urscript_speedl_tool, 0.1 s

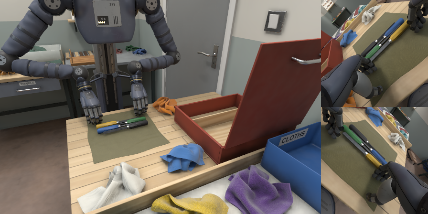R -304 487 816, -1 100 2, 57 2 -82, 46, tips 15 16 125, 21 77 126, 4 77 125, -13 78 122, -28 80 110. L -121 486 896, 0 100 2, -25 -2 97, 46, tips 15 -16 124, 21 -77 126, 4 -77 126, -13 -78 122, -27 -80 109. Base. Camera 1304, 0 46 89, 100 -1 0

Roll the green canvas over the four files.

speedl(in_tool([0.000, 0.001, 0.015, 0.00, 0.00, 0.00]), a=5) # right
rq_move(133) # right
set_thumb([0.000, 0.000, 0.000]) # right
set_index([0.000, 0.000, 0.000]) # right
set_middle([0.000, 0.000, 0.000]) # right
set_ring([0.000, 0.000, 0.000]) # right
set_little([0.000, 0.000, 0.000]) # right
speedl(in_tool([0.000, 0.000, 0.011, 0.00, 0.00, 0.00]), a=5) # left
rq_move(131) # left
set_thumb([0.000, 0.000, 0.000]) # left
set_index([0.000, 0.000, 0.000]) # left
set_middle([0.000, 0.000, 0.000]) # left
set_ring([0.000, 0.000, 0.000]) # left
set_little([0.000, 0.000, 0.000]) # left
set_base([0.000, 0.000, 0.00])
